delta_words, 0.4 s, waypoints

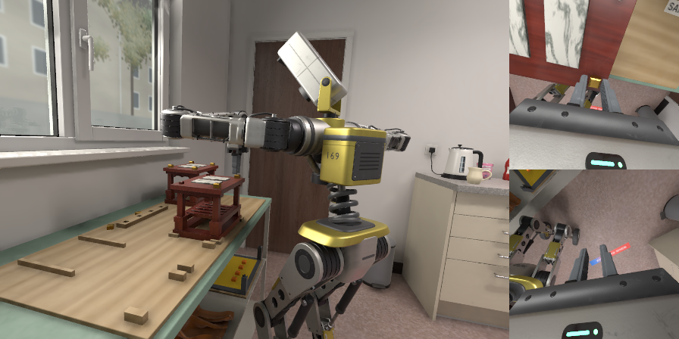R 405 116 1229, -1 100 0, 56 1 83, 22. L -69 135 976, -1 100 0, 23 0 97, 25. Base. Camera 357, 1 13 99, 100 -5 0

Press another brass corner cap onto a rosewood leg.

R right 0 L left 88 up 20 near 32 tipnear 1 ccw 8 tipleft 2 B500500500
